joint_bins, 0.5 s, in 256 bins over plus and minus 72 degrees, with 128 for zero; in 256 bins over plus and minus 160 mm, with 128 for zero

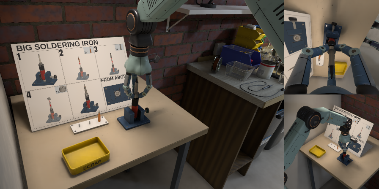R joints -6 36 84 -1 52 -160, 551 60 126, 0 -1 -100, -97 23 0, 17, tips 0 -17 146, 14 8 146, -14 9 146. Torso joints 271. Base. Camera -31 351 491, 76 -42 -49, -43 -90 9

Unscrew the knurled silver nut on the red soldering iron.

128 128 128 128 128 209 46 128 122 129 134 132 129 123 130 129 128 128 128 128
